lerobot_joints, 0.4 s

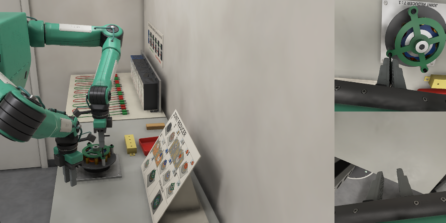R joints 81 54 -124 131 56 -64 43, 348 -239 121, -1 0 -100, 70 -72 -1, 26. L joints 87 13 -117 108 -103 65 -80, 437 -9 149, 0 0 -100, -2 100 0, 5. Torso joints 812. Base. Camera 609 -1414 843, 6 93 -37, 100 -6 1
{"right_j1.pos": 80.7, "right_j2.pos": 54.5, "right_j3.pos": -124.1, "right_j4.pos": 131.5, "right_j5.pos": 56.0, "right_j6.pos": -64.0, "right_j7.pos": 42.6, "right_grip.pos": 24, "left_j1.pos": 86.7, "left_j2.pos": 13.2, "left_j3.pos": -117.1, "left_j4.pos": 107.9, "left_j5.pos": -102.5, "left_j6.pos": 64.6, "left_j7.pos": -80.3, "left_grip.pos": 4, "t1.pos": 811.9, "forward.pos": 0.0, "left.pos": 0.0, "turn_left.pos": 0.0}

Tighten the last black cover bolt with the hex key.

{"right_j1.pos": 80.6, "right_j2.pos": 54.4, "right_j3.pos": -124.2, "right_j4.pos": 131.4, "right_j5.pos": 55.9, "right_j6.pos": -63.9, "right_j7.pos": 42.6, "right_grip.pos": 24, "left_j1.pos": 90.2, "left_j2.pos": 11.3, "left_j3.pos": -121.3, "left_j4.pos": 107.8, "left_j5.pos": -100.2, "left_j6.pos": 60.4, "left_j7.pos": -134.8, "left_grip.pos": 0, "t1.pos": 813.0, "forward.pos": 0.0, "left.pos": 0.0, "turn_left.pos": 0.0}
